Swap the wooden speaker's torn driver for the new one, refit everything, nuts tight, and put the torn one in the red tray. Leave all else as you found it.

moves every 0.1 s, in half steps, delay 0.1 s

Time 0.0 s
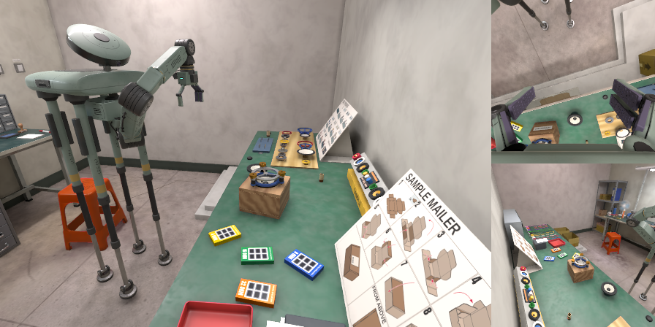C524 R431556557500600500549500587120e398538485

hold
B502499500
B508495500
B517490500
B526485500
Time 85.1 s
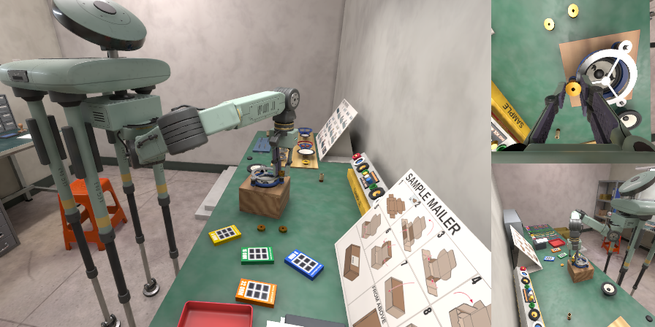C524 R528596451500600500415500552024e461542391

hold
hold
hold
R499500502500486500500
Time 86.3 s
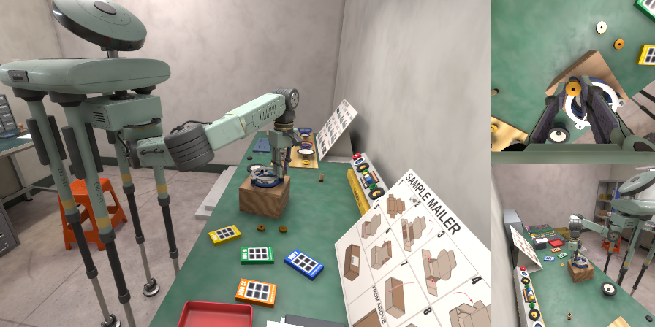C524 R528596451500600500418500443024e464551389

R500500500500390500500
R500500500500392500500e502504499
R500500500500390500500e499492502
R500500500500388500500
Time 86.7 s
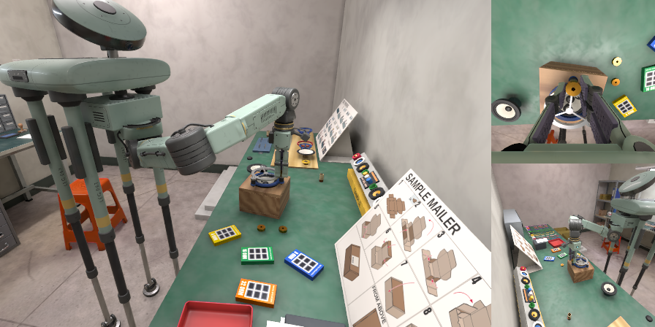C524 R528596451500600500485500401024e465553389

R500500500500390500500e504508501
R500500500500390500500e501496502
R501500502500390500500
R501500502500390500500e500498500
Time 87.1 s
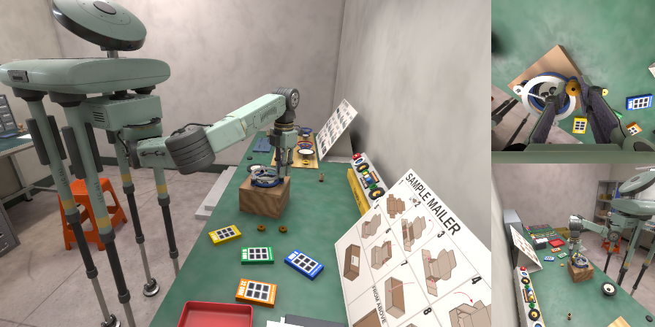C524 R528596451500600500562500421024e465553389

R501500502500388500500e498492501
R501500502500388500500
R501500502500388500500e498496501
R501500502500390500500
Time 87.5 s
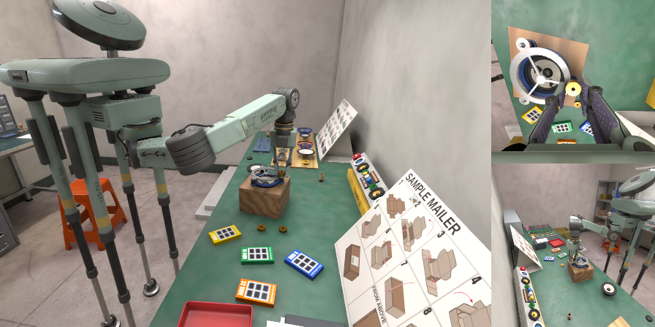C524 R528596451500600500600500492024e465553389

R501500502500392500500e504512499
R501500502500390500500e498496501
R501500502500390500500e498494501
R501500502500390500500e502504499
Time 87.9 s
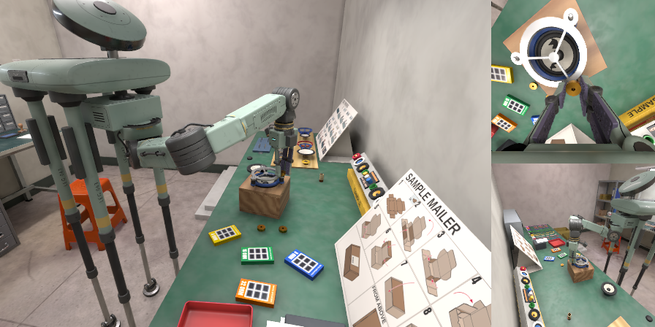C524 R528596451500600500575500566024e465553389

R501500502500388500500e498494501
R499500502500388500500
R499500502500392500500
R499500502500390500500e506514500
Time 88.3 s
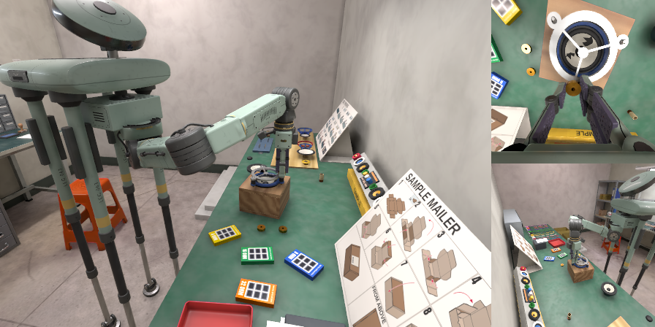C524 R528595451500600500503500600024e465553389

R499500502500398500500e498492501
R499500502500434500500
R499500502500476500500
hold
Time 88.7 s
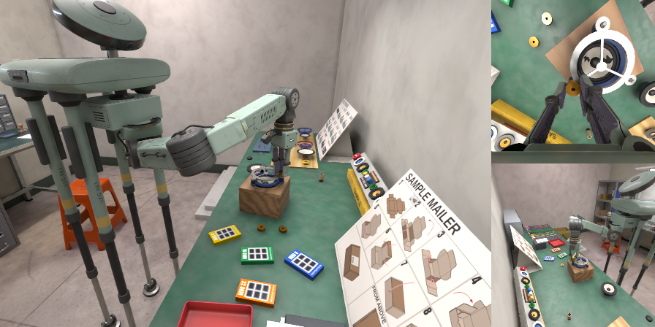C524 R528595451500600500447500585024e465554389

hold
R499500502500514500510
R499500502500534500509
R499500502500566500500
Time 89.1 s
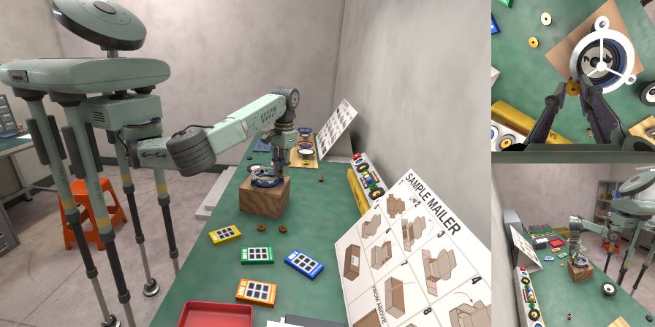C524 R528595451500600500452500588026e465554389

R500500500500594500500e488468503
R499500498500608500500
R499498498500608500500
R500498500500608500500
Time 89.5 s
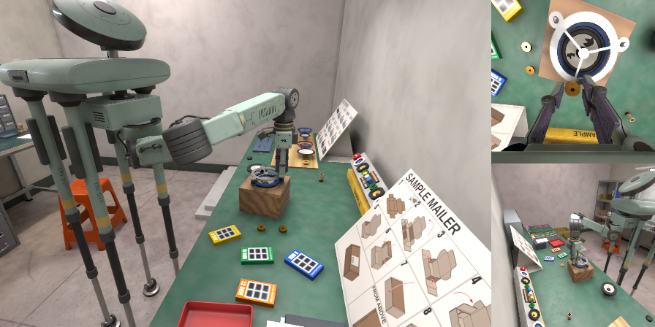C524 R528595452500600500518500598033e463548390

R502500499500610500500e493482504
R500500500502610499500e498496501
R500500500502612499500e498496501
R500500500500608500500e502502499
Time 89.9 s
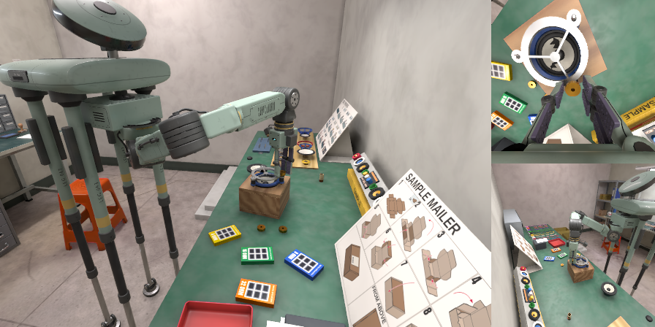C524 R528595451500600500584500554033e462544391

R500500500500610500500
R500500500500610500500e502504499
R500500500500610500500
R500500500500612500500e502504499
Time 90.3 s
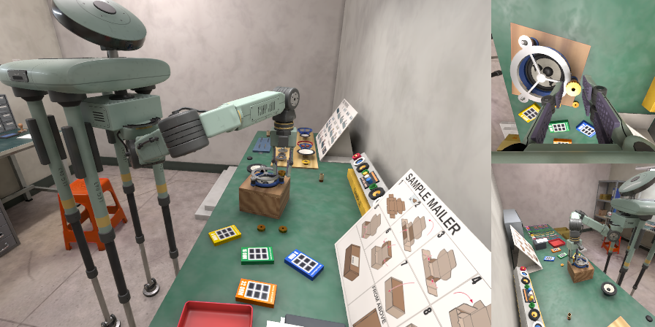C524 R528595451500600500597500476033e462544391

R500498500500610500500e502504499
R500500500500608500500e498498501
R500500500500610500500e500500500
R500500500500610500500e500500500
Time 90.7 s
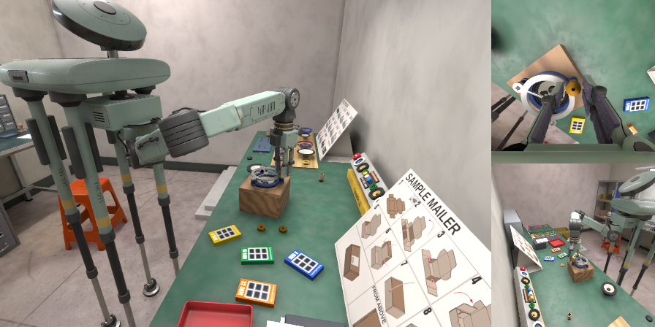C524 R528595451500600500549500413033e462544391

R500502500500610500500e504508499
R500500500500610500500
R501500502500610500500e502504499
R500498500500610500500e502502499
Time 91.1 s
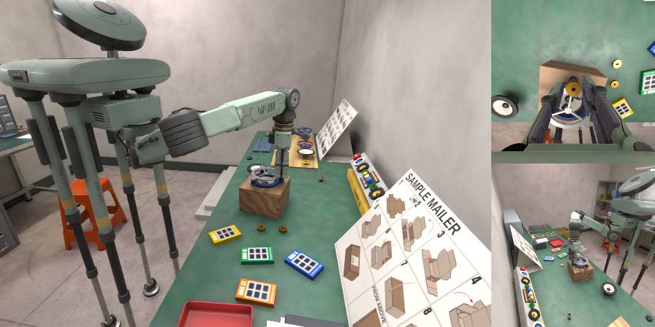C524 R528595451500600500470500405033e462544391

R500502500500608500500e502504499
R500500500500610500500e500500500
R500500500500612500500e499496502
R500500500500608500500e500502500
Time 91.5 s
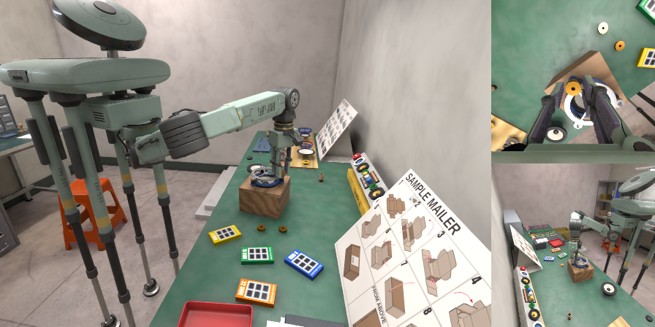C524 R528595452500600500410500456033e462544391

R500500500500610500500
R500500500500608500500e493476506
R500498500500604500500
R500500500500566500500
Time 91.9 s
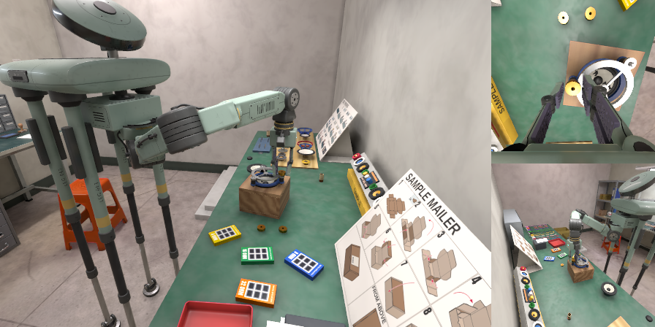C524 R528595452500600500406500535033e461542391

hold
R500500500500504500500
R500500500
hold
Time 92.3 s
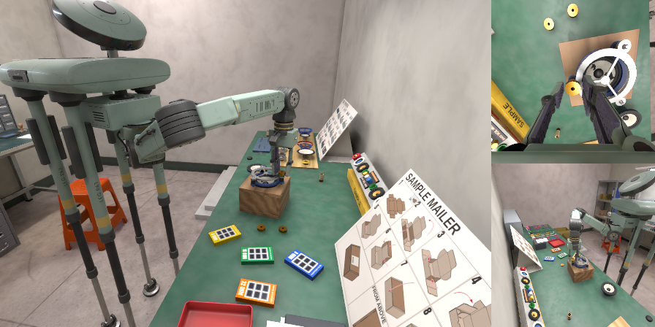C524 R528595452500600500415500553033e460539392

R500500500500496500487
R500500500500486500500
R500500500500470500500
R500500500500436500500
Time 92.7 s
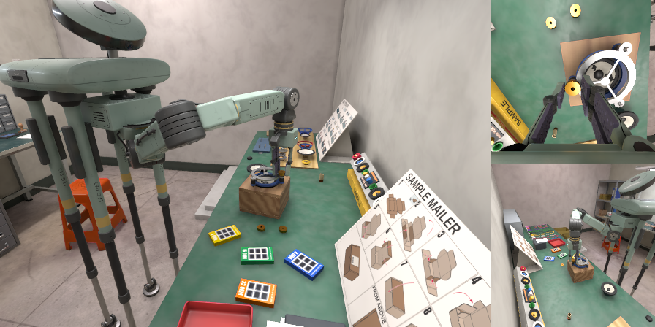C524 R528595451500600500411500546025e460539392

R498500501501406502500
R498500501500394500500e514540492
R498500501500390500494
R500500500500388500500
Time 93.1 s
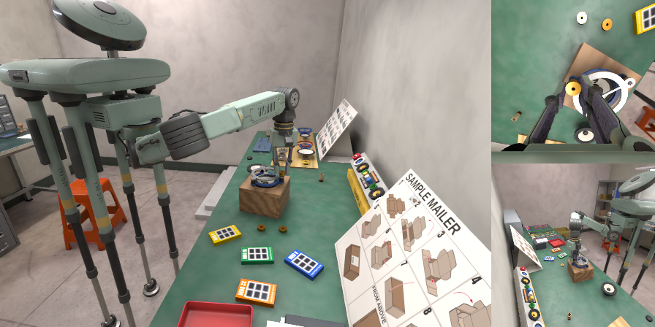C524 R528595451500600500402500481024e462545390

R500500500500388500500
R500500500500392500500
R500500500500392500500
R500500500500390500500e502504499
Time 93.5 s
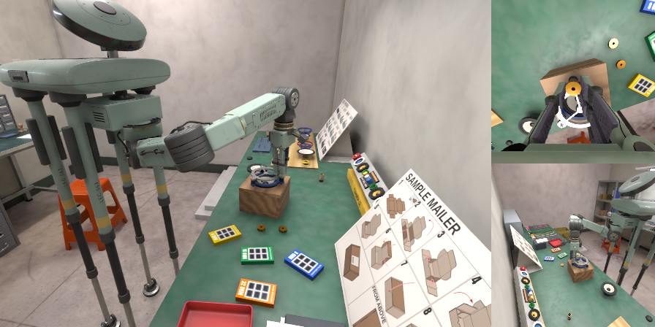C524 R528595451500600500447500415024e465552389

R500500500500390500500
R500500500500390500500e501496502
R500500500500392500500e499492502
R501500502500392500500
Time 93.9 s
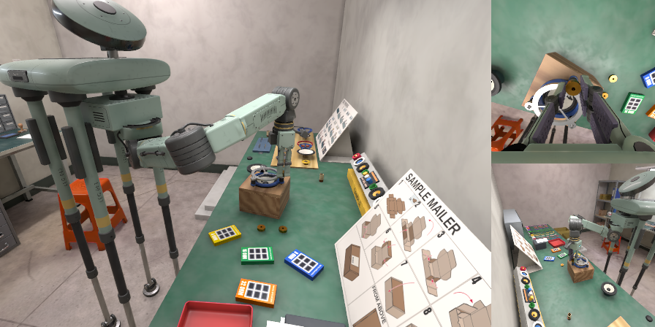C524 R528595451500600500526500403024e465553389

R501500502500390500500e501496502
R501500502500388500500
R501500502500390500500e502504499
R501500502500392500500e496492499
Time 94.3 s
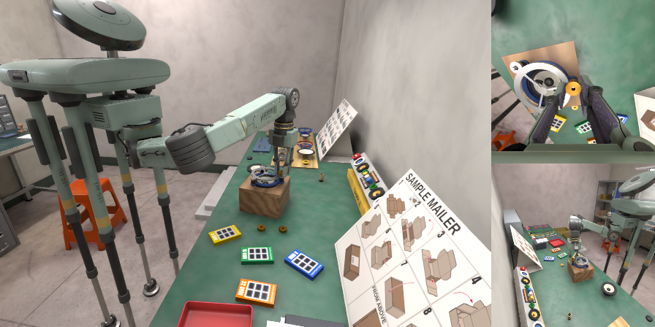C524 R528595451500600500588500452024e465553389

R501500502500390500500
R501500502500390500500e504512499
R501500502502388499500e498496501
R501500502502390499500
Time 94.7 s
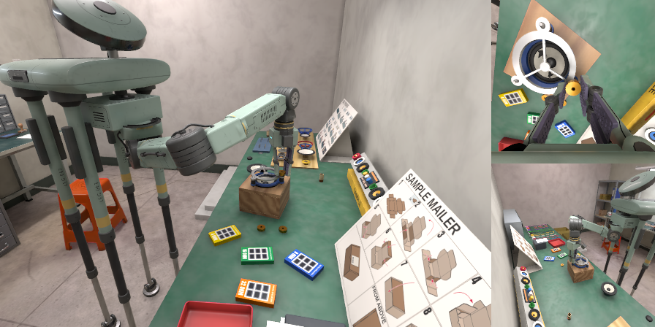C524 R528595451500600500595500531024e465554389

R501500502500390500500e500498500
R499500502500388500500e498494501
R499500502500388500500
R499500502501392502500e501496502
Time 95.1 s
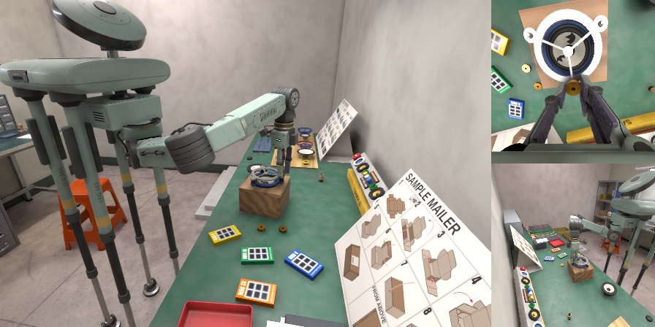C524 R528595451500600500542500591024e465553389

R499500502501390502500e498494501
R499500502500390500500
R499500502500396500500
R499500502500436500500
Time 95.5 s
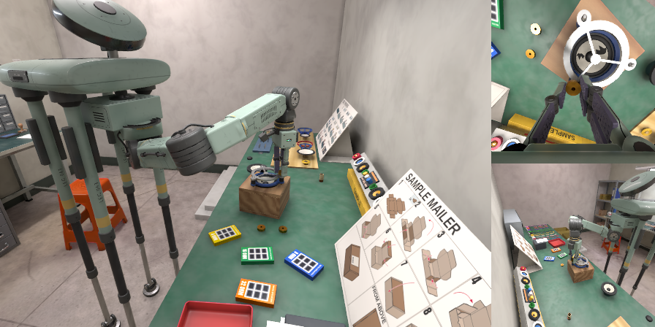C524 R528595451500600500463500593024e465554389

R499500502500478500500
R499500502500496500500
hold
R498500501500502500510
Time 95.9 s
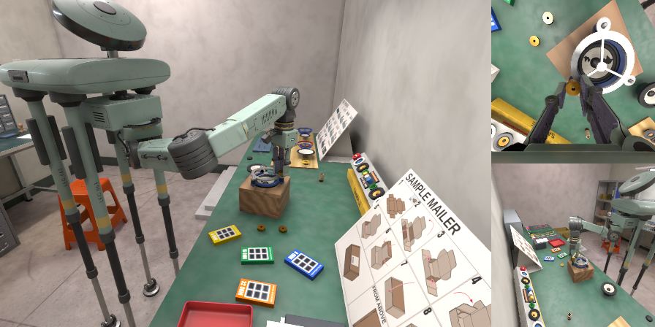C524 R528595451500600500446500584024e466556389

R498500501500514500509
R498500501500532500500
R500500500500564500500
R500500500500594500500
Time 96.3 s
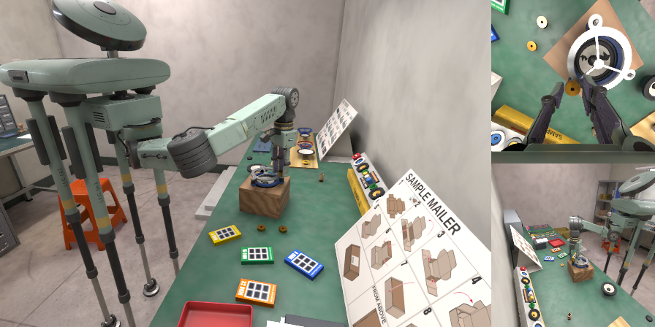C524 R528595452500600500461500592033e466555389

R500500500500608500500
R500500500500608500500
R500500500500612500500
R500500500500610500500e485460506
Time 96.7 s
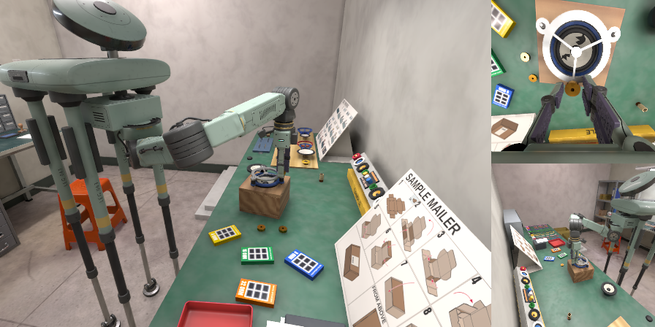C524 R528595452500600500537500593033e464550390

R500500500502610499500
R500498500502608499500e496490501
R500500500500610500500e500500500
R500502500500610500500e504510499
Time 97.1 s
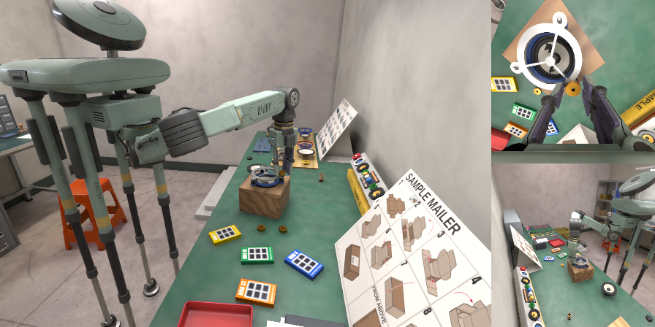C524 R528595452500600500593500536033e462544391

R500500500500610500500e500502500
R500500500500610500500e502502499
R500498500500610500500e500500500
R501500502500610500500e498496501
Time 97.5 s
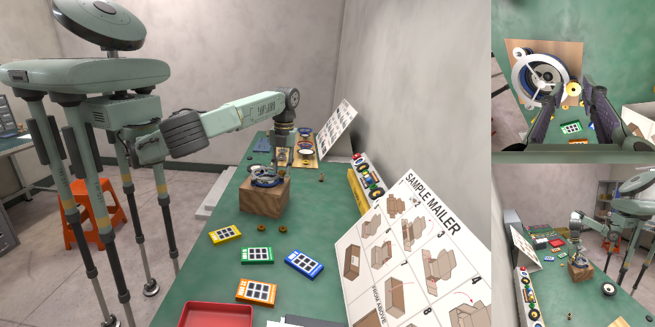C524 R528595451500600500590500456033e462544391

R502500499500608500500e500500500
R500500500500608500500e498496501
R500500500500610500500e501506498
R500500500500610500500e500500500
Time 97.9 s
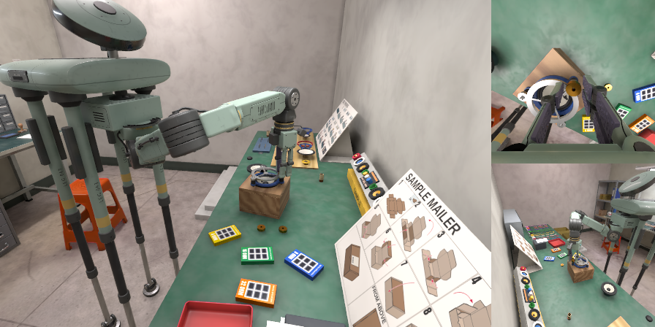C524 R528595451500600500530500405033e462544391

R500500500500608500500e500500500
R500500500500610500500e500500500
R500500500500610500500e498496501
R500500500500610500500e500500500
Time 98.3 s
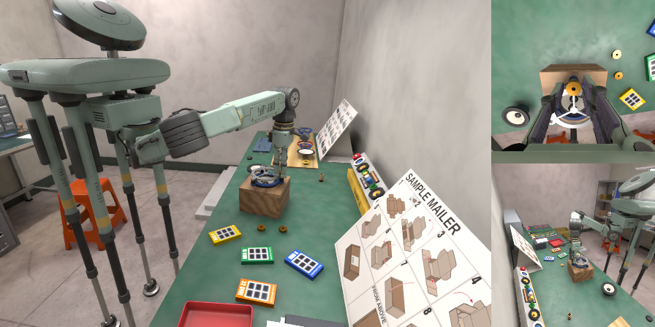C524 R528595452500600500452500413033e462544391

R500500500500610500500e500500500
R500500500500608500500e504508499
R500500500500610500500
R500500500500610500500e493478506
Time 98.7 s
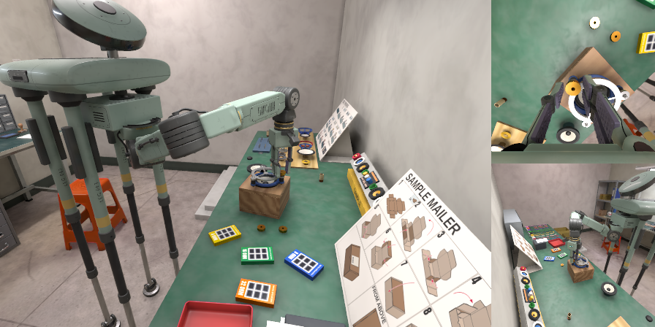C524 R528595452500600500403500475033e462544391

R500500500500610500500e499494502
R500500500500604500500e500500500
R500500500500564500500
R500500500500524500500
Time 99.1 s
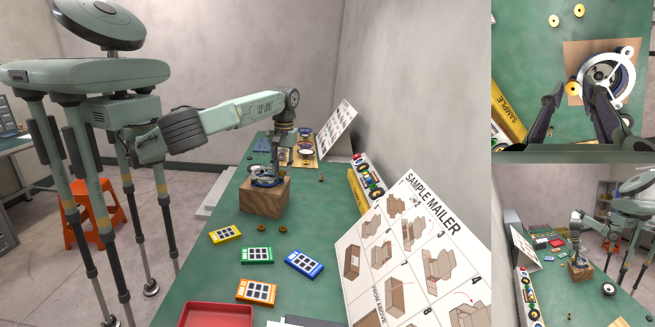C524 R528595452500600500413500548033e461542391

R500500500
hold
R500500500500498500487
R500500500500486500500
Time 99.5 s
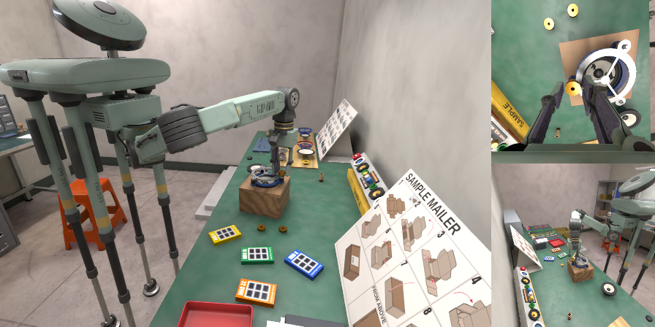C524 R528595452500600500415500552033e461541391

R500500500500468500500
R500500500500436500500
R498500501500406500500
R498500501500392500500e515538494
